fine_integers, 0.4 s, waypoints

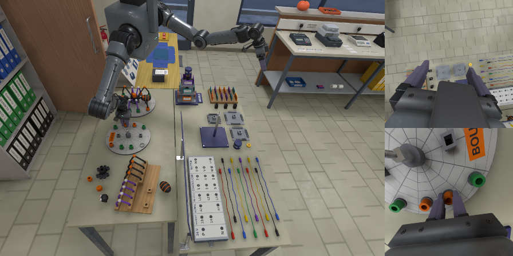R -49 -239 33, 0 0 -100, -99 -17 0, 22. L 775 92 521, 50 6 -87, 4 -100 -5, 94. Base. Camera 581 -1140 1133, -11 68 -73, 97 24 8
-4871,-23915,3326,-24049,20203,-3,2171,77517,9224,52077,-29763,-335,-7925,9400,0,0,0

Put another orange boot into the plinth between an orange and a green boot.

-4893,-23927,3022,-24113,20215,11,3872,77520,9214,52085,-29756,-290,-7816,9400,-1,-4,-2
